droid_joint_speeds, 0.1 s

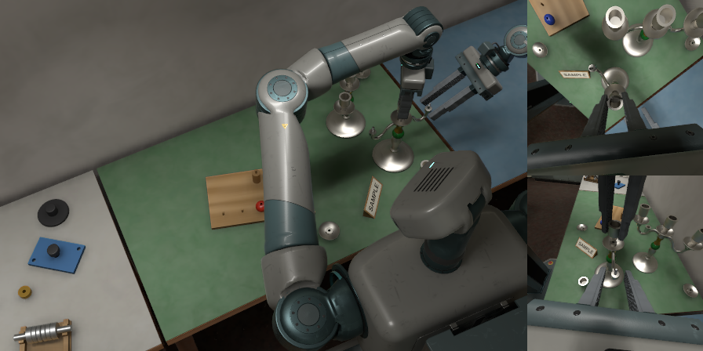R joints 93 79 -96 110 -46 60 -66, 518 -314 156, 9 76 -64, 99 -11 0, 40. L joints 104 -13 -88 75 103 -93 149, 514 -227 202, 0 0 -100, 87 -50 0, 29. Torso joints 684. Base. Camera -280 407 1388, 53 -17 -83, -38 -92 -5

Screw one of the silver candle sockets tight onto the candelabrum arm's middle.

[0.00, 0.00, 0.00, 0.00, 0.00, 0.00, 0.00, 0.69, -0.02, 0.00, -0.01, 0.01, -0.01, 0.01, 0.01, 1.00, 0.000, 0.000, 0.000, 0.00]
